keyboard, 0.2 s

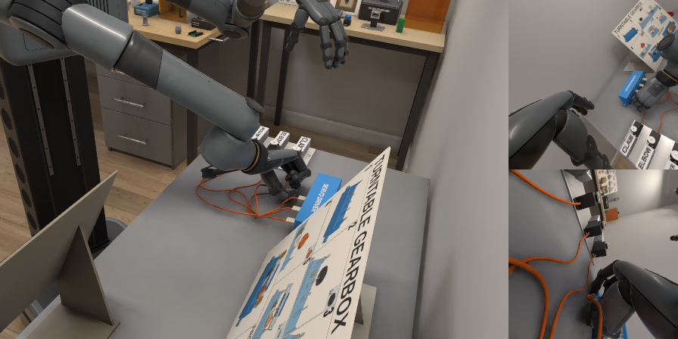R 135 558 765, 62 76 -20, 47 -15 87, 0, tips 16 35 106, 25 54 108, 6 44 72, -13 41 64. L 149 320 961, 0 100 0, -71 0 71, 96, tips 17 13 122, 29 -106 123, 6 -107 125, -18 -107 121. Base. Camera 564, 4 55 84, 100 -8 0

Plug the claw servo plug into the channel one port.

R> thumb -1 -8 4 index 0 5 4 middle 0 0 -2 ring 0 0 -2
